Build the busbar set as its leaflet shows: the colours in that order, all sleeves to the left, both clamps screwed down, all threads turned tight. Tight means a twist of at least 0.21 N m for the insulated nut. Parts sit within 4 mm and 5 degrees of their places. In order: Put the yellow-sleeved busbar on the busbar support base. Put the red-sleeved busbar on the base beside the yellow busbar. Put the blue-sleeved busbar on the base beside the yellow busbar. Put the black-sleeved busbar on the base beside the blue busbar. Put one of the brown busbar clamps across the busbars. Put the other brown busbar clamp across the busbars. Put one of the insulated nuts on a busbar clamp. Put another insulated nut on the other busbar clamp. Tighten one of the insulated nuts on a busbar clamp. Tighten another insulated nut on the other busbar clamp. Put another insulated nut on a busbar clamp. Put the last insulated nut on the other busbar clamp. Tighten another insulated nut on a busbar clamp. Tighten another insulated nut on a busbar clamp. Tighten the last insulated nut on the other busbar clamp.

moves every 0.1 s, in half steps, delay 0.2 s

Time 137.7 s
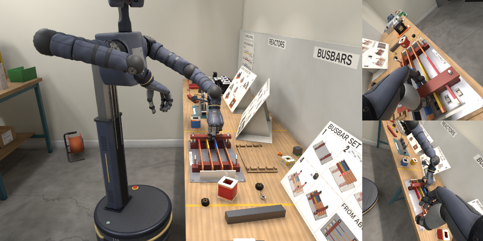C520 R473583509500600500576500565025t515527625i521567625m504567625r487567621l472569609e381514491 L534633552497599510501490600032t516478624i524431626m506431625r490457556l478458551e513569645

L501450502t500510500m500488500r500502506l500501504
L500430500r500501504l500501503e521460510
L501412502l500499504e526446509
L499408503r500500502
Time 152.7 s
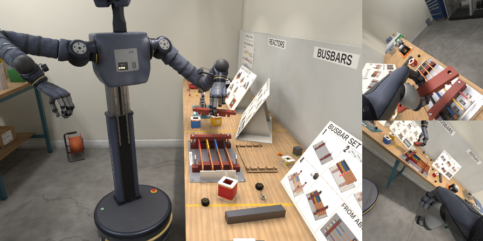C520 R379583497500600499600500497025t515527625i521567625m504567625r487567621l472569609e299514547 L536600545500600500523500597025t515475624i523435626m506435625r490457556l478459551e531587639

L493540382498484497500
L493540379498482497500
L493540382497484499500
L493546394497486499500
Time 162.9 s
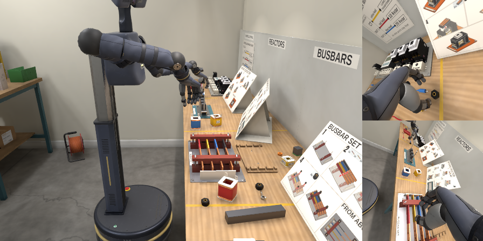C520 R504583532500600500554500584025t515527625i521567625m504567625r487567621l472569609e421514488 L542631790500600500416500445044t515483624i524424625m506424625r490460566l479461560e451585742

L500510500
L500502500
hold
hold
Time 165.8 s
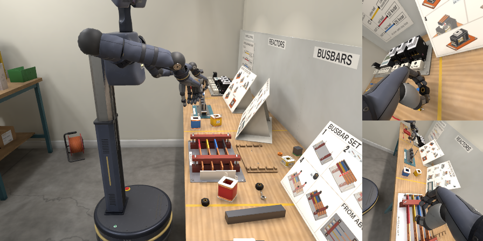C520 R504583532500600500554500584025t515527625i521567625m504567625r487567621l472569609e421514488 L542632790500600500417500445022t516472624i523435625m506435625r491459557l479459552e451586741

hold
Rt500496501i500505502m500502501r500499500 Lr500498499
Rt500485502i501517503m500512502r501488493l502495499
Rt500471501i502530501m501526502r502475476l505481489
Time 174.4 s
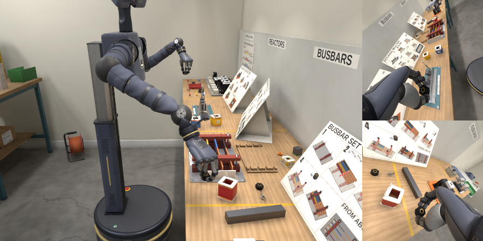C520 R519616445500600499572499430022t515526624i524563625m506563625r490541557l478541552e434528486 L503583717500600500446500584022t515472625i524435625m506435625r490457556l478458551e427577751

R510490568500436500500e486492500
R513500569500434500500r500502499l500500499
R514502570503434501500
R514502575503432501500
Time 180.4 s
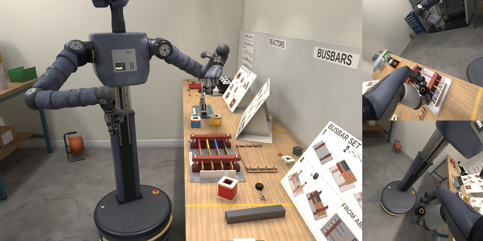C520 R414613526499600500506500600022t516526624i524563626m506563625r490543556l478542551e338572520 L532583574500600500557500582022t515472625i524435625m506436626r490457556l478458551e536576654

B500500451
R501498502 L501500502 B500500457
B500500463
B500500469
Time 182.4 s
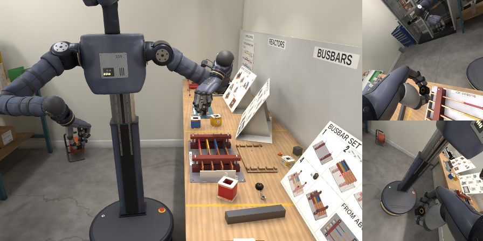C520 R395613482499600500530500595022t516526624i524563626m506563625r490543556l478542551e323572489 L521583499500600500576500565022t515472625i524435625m506436626r490457556l478458551e546577574

B564500501
B560500501
B555500501
B549500501
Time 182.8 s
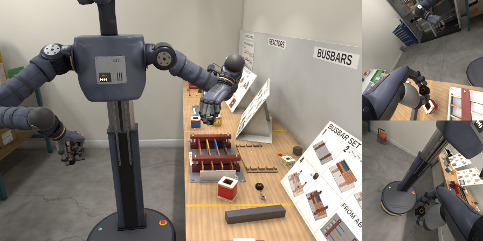C520 R398613456499600500530500595022t516526624i524563626m506563625r490543556l478542551e326572467 L525583474500600500576500565022t515472625i524435625m506436626r490457556l478458551e548577553

R501498504 B541500501
B533500500
B524500500
B515500500
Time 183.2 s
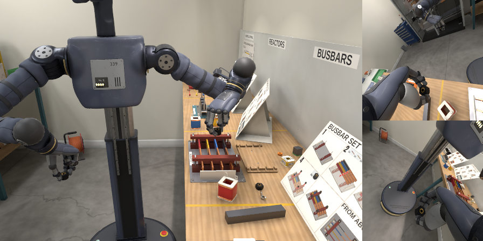C520 R402614432499600500530500595022t516526624i524563626m506563625r490543556l478542551e330572442 L528583450500600500576500565022t515472625i524435625m506436626r490457556l478458551e552577528

B506500501
B500500505
B499500512
B500500521
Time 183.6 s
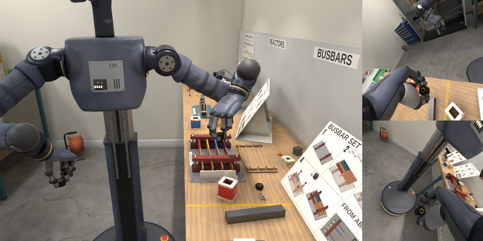C520 R403613427499600500530500596022t516526624i524563626m506563625r490543556l478542551e331572437 L529583445500600500576500565022t515472625i524435625m506436626r490457556l478458551e553577525

B500500530
L503502498 B500500538
B500500545
B500500552
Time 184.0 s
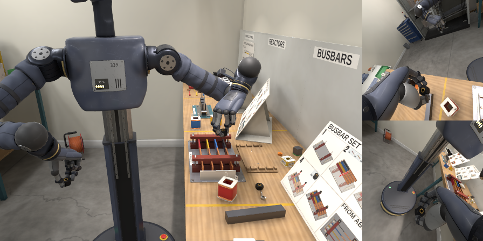C520 R410613426499600500523500597022t516526624i524563626m506563625r490543556l478542551e339572430 L534583453500600500571500571022t515472625i524435625m506436626r490457556l478458551e552577536

R501498502 B500500558
R503500501 L501500502 B500500564
B500500569
L501500502 B500500573
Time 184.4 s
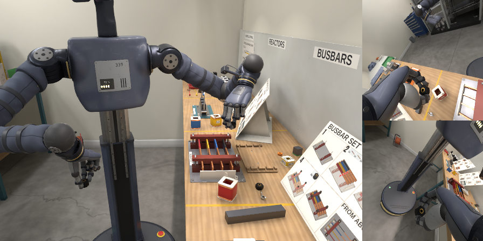C520 R424613425499600500509500600022t516526624i524563626m506563625r490543556l478542551e351572420 L544583470500600500560500580022t515472625i524435625m506436626r490457556l478458551e549577552

B500500575
B500500578
B500500580
B500500581
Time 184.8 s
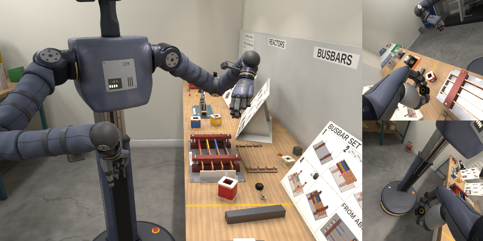C520 R449613428499600500483500599022t516526624i524563626m506563625r490543556l478542551e384572403 L554583501500600500538500592022t515472625i524435625m506436626r490457556l478458551e536577586

B500500581
B500500580
B500500578
Lt501489497i499506498m500505498 B500500575
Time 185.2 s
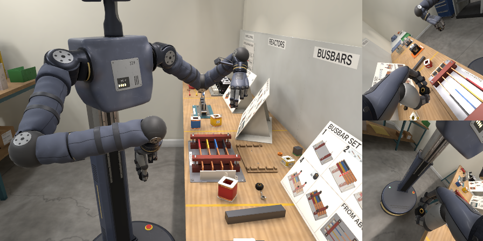C520 R472613437499600500460500591022t516526624i524563626m506563625r490543556l478542551e415572397 L555583534500600500514500599022t515472625i524435625m506436626r490457556l478458551e517577612

B500500571
B500500566
B500500561
B500500555
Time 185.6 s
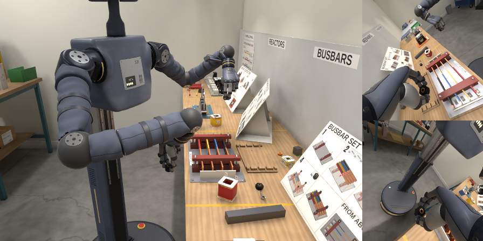C520 R490613451500600499440500580022t516526624i524563626m506563625r490543556l478542551e443572398 L549583563500600500491500600022t516472625i524436625m506436625r490457556l478458551e496577630

B500500548
B500500541
R499500498 L501498497 B500500534
B500500526
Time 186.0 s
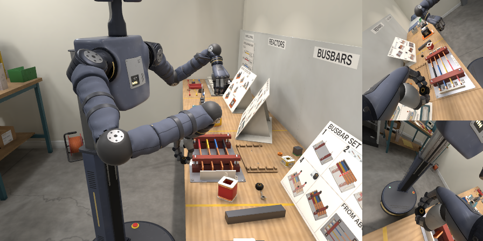C520 R501613462500600499428500569022t516526624i524563626m506563625r490543556l478542551e462572402 L541583583500600500475500597022t516472625i524436625m506436625r490457556l478458551e479577640

R499500498 B500500518
R498500497 L501500497 B500500509
hold
hold
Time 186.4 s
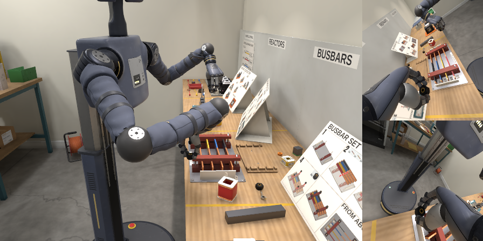C520 R506613468500600499423500564022t516526624i524563626m506563625r490543556l478542551e469572405 L537583591500600500468500595022t516472625i524436625m506436625r490457556l478458551e472577643

hold
hold
hold
R505502525500484500500 L509516482500484500500
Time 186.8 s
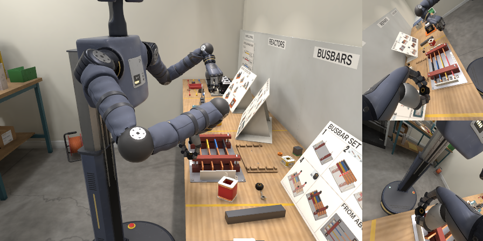C520 R505613467500600499423500564022t516526624i524563626m506563625r490543556l478542551e469572405 L537583591500600500468500595022t516472625i524436625m506436625r490457556l478458551e472577643

R510504554501468502500e558498543 L519534461500464500500
R516508581501452502500e589478563 L529552442500448500500t501487497
R521512599501440502500e606462585 L535562430499436498500t501486497i499507498m500506498
R522516604499438503500e605456603 L538566424499432498500t501484496i498508498m500507498e515544461
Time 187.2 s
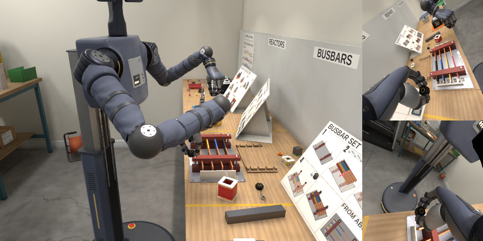C520 R507615478499600500411499545022t516526624i524563626m506563625r490543556l478542551e480571413 L541590583500600500447499584022t516472625i524436625m506436625r490457556l478458551e472580641

R519524593499444503500e585466604 L538568421501430497500i498508497m500507497e529560442
R510534558501464502500e545492574 L539566418501428497500e534572422
R502538521502486499500 L538566417499430496500e534578400
R500526500 L534568419501434497500
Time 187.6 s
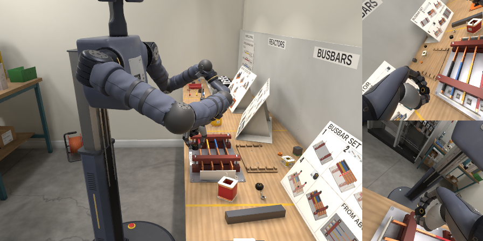C520 R511620498497600499400497507022t516526624i524563626m506563625r490543556l478542551e498564434 L549605567500600500411500546021t516472625i523436625m507436625r490457556l478458551e477592629

R498510497 L531570428501442497500
R500502500t501515496m499493498 L519562456501464497500
R499500503500500500500 L507550486501484497500
L500532500t500486496i499507498m500506498
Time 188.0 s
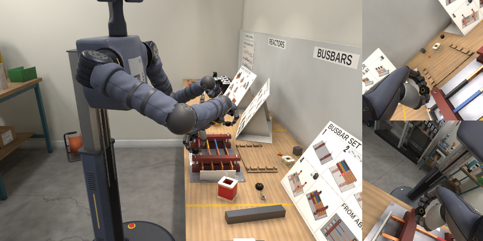C520 R511624497498600500400498505022t516526624i524563626m506563625r490543556l478542551e498566435 L556618553501600501400501509021t516472625i523436625m507436625r490457556l478458551e481603611

L498512501500500500500t500489497i500506499m500505499
hold
hold
hold
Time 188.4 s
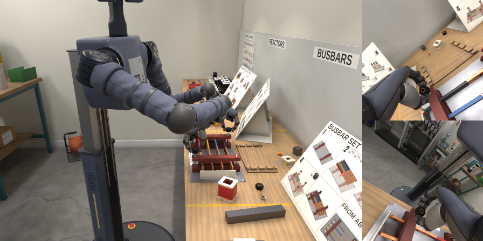C520 R511624498498600499400498505022t516526624i524563626m505563625r490543556l478542551e497566435 L556624552502600501400502506022t516472625i524435625m507435626r490457556l478458551e479605608

hold
hold
R500500500 L500500500
R502502499 L499504498502500499500
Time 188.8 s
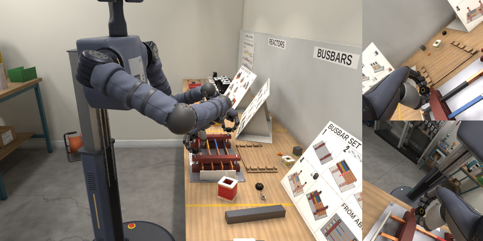C520 R511624498498600499400498505022t516526624i524563626m505563625r490543556l478542551e497566435 L556624552502600501400502506022t516472625i524436625m507435626r490457556l478458551e479605608

R502508499503500501500 L500508500503500498500
R500514500504500502500 L498514501504500499500
R500518500 L498520501
R500516500 L499518498
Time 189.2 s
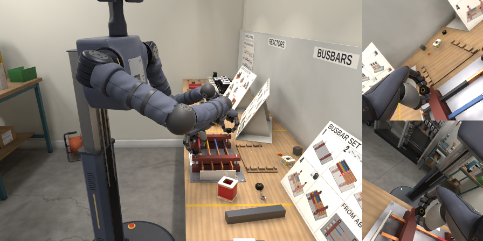C520 R511625498497600501400497505022t516526624i524563626m505563625r490543556l478542551e497567435 L556625553502600503400502506022t516472625i524436625m507435626r490457556l478458551e478606608

R500510500 L500510500
hold
Lt501488497
R500502500t500515496
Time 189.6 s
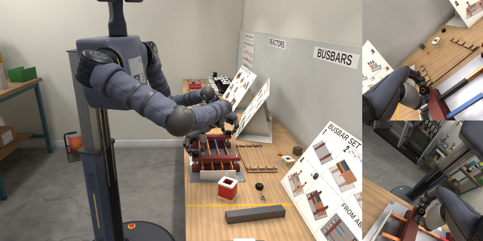C520 R511627498497600501400497505022t516526624i524563626m505563626r490543556l478542551e497568435 L556628553502600503400502506022t515472625i524436625m507436626r490457556l478458551e477606608

Lt501487497m499506497
Lt501485496i498507498m499507497
R500502500500510500500 L500502500500508500500t501484496m499508497
R500502500500524500500 L500502500500524500500
R498502501500550500500 L500502500500550500500i499508498
R499502503500582500500e460514440 L500502500500580500500
R500502500500600500500 L498502501500598500500
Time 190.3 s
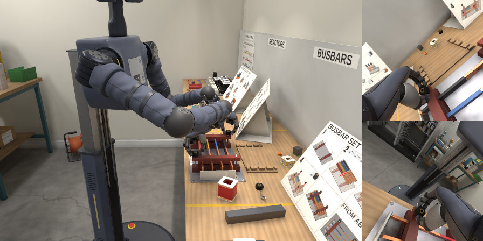C520 R511627498497600502402497519021t514527624i524563626m505563626r490543556l478542551e494570431 L556628552503600503402502519020t516471625i523436625m506436625r490457556l478458551e478603614

R500502500500606500500 L498502501497604499500
R500502500500608500500t504515497m500495498e430512424 L498502501497602499500
R500502500502608499500 L499502503498600501500e549454515
R500502500502604499500 L501502502498600501500t498485496i499506498
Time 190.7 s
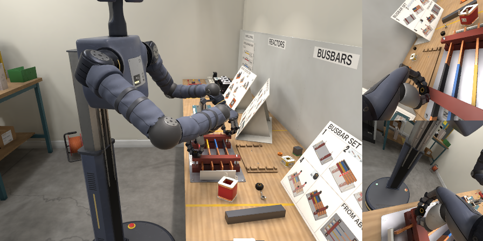C520 R512628498499600502433498574020t512527624i524562625m505562625r490543556l478542551e485572419 L555628552504600502432502573020t517471625i523437625m506436625r490457556l478458551e484591627

R497502499502598499500t505514496 L500502500497600499500
R498502501502594499500e431538477 L500502500497600499500
R498504501501592502500 L500502500498604501500
R498502501500596500500e440560511 L500502500500606500500
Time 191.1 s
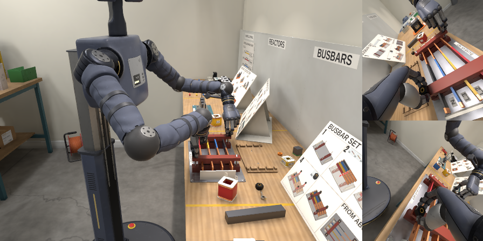C520 R512628498502600501513499599020t513528624i524563626m505562625r490543556l478542551e467576406 L555628553504600498509502600020t517471625i523437625m506436625r490457556l478458551e499583624

R498502501502600499500t506514497 L500502500500606500500
R498502501502604499500 L499502498501604502500
R498502501499606498500 L499502498501604502500t497485496e570456439
R499502503499608498500 L499500498500606500500e570434453
